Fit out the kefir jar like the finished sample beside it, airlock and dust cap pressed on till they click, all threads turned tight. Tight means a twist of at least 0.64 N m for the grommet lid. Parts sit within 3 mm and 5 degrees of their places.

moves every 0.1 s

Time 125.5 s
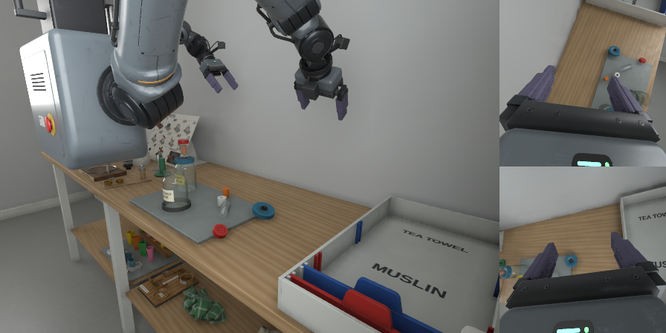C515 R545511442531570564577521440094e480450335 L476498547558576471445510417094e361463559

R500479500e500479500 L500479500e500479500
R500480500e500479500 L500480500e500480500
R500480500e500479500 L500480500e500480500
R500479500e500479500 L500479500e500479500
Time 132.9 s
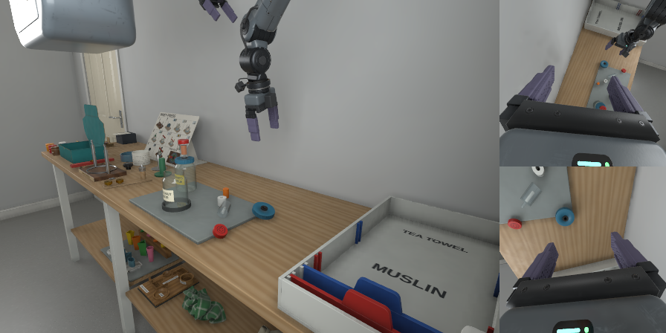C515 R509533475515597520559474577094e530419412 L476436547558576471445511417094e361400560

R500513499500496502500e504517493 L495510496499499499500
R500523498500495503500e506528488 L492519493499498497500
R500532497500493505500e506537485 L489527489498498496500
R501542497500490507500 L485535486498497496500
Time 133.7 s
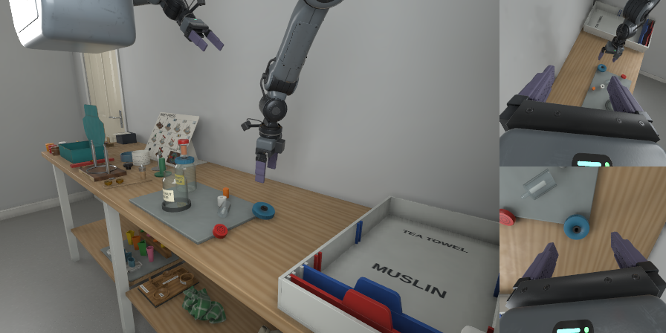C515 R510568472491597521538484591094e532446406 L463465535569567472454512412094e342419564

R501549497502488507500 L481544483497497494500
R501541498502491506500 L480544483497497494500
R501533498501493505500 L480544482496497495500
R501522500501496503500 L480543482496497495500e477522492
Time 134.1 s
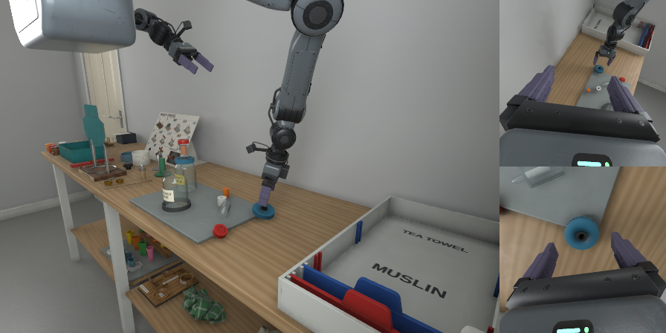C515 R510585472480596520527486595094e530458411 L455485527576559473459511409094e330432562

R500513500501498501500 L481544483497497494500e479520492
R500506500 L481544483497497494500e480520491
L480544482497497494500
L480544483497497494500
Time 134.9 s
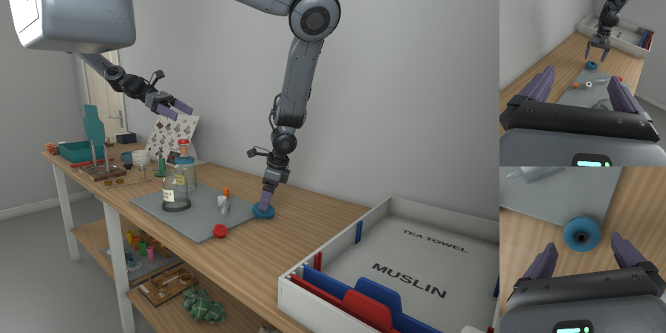C515 R510587472479596521527485595094e529460412 L437523511587542475469508405094e319450556

L480543482497497494500
L481543482496497494500
L481543483496497494500
L481543483497498494500
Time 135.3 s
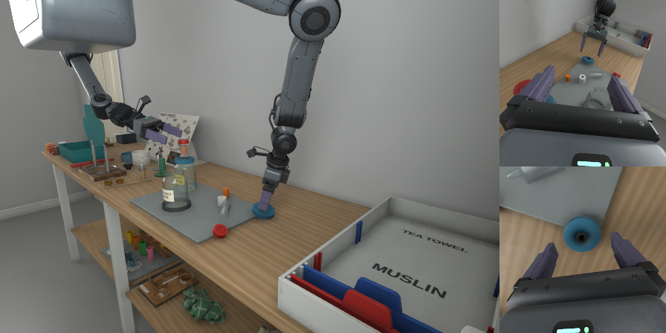C515 R510587472479596521527485595094e529460412 L429542504592533477474505404094e324464554

L480543482497498494500
L480544482496497495500
L480543483496497495500
L482542484497498495500
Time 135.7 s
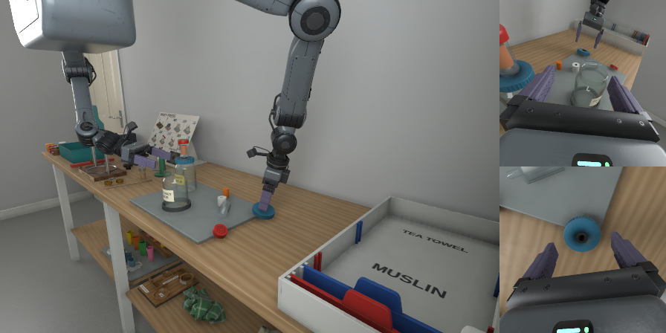C515 R510587472479596521527485595094e529460412 L420562496595524479477502403094e329481547

L486540485497498495500
L490534487497498496500
L494527490498498498500
L498519495499499499500
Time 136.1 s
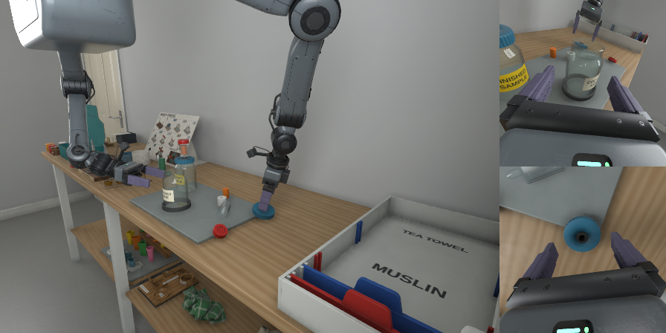C515 R510587472479596521527485595094e529460412 L416575490596518480480500402094e332496536

L501511497
L502505499
hold
hold
hold
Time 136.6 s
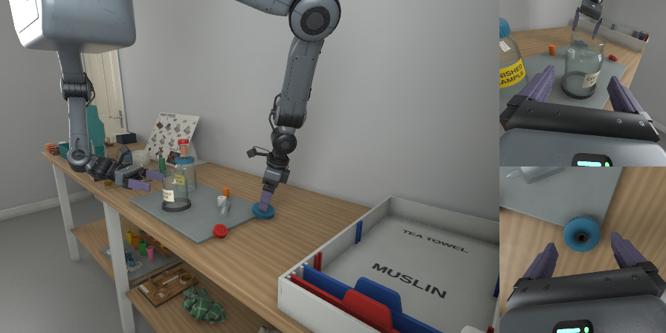C515 R510587472479596521527485595094e529460412 L416577490596518480480500402094e333498534

R499505501 L504501499
R497510502 L510504498
R495517503 L518506496
R496521504500500501500 L523507495
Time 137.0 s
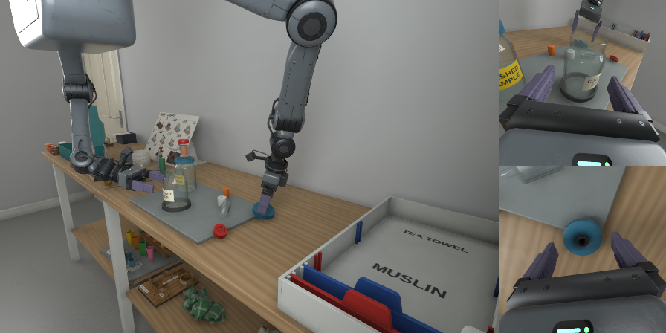C515 R509591473479596521527485595094e527463414 L421579489596518480480500402094e335500532

R496518504 L524507495
R498512503 L524507495e518510493
R499506501 L524507495e518510493
L523506495e515509494
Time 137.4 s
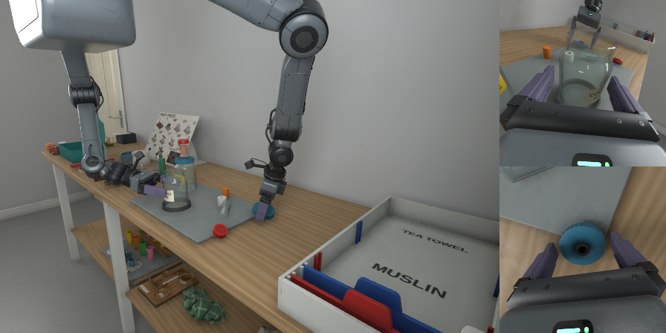C515 R508597474478595521527485595094e525468417 L432582487597517480480500402094e343504530

L517505496e511507495
L511503498e508504496
L506501499e504502498
Le501501499
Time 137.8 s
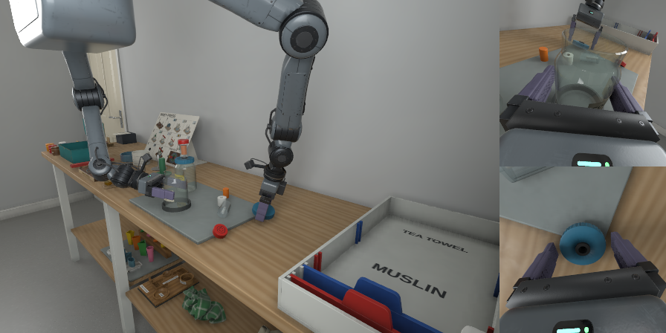C515 R508597474478595521527485595094e525468417 L437584486596517480480500402094e346506528

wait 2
R500500500500500500466 L499500500500500500476
hold
L500500500
hold
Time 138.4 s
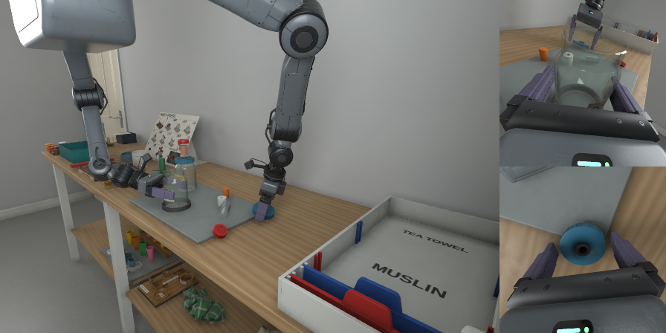C515 R508597474478595521527485595086e525468417 L437584486596518480480500402092e346506528

hold
hold
hold
hold
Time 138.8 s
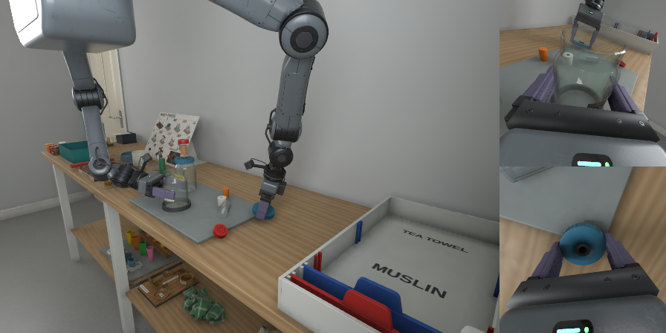C515 R508597474478595521527485595074e525468417 L437583486596517480480500402086e346506528

hold
R500496500
R498490500
R492484500499498499500
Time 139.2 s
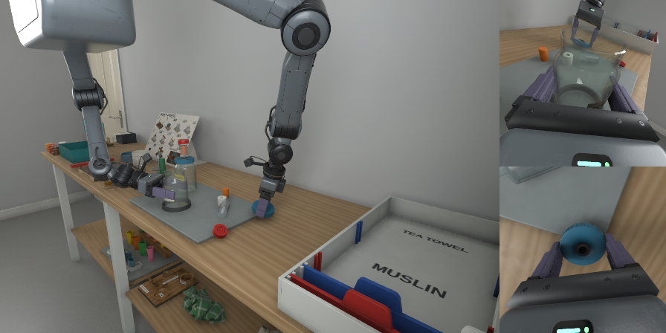C515 R507594473479595521526485595074e525467416 L437583486596518480480500402086e346506528

R485480501499496498500
R477477503499494497500
R469476505499492496500
R461476508499490495500
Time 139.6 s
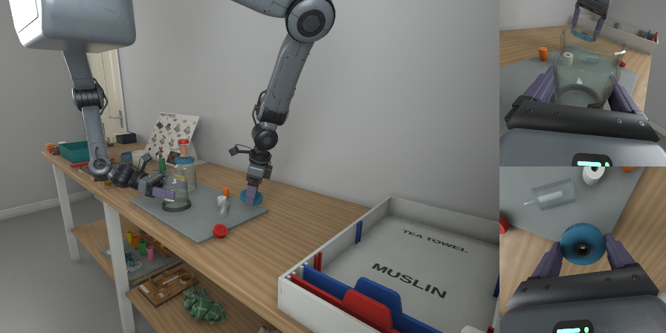C515 R495584475482597517516486598074e527460417 L437583486596517480480500402086e346506528

R456478509498488495500
R455478509498488495500
R456478509498488494500
R456479508498488494500
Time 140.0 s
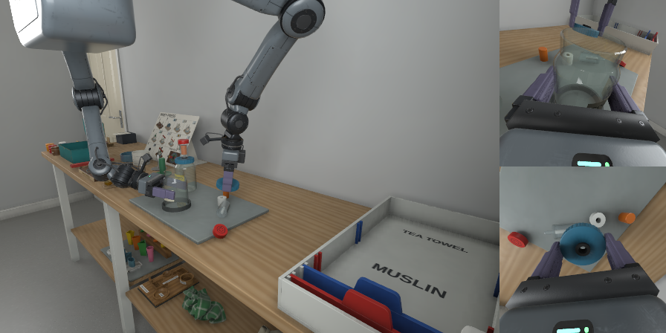C515 R476575478488599512496488599074e525456429 L437583486596517480480500402086e346506528

R455479509497488495500
R455479509497488496500
R456479509497488496500
R456480509497488495500
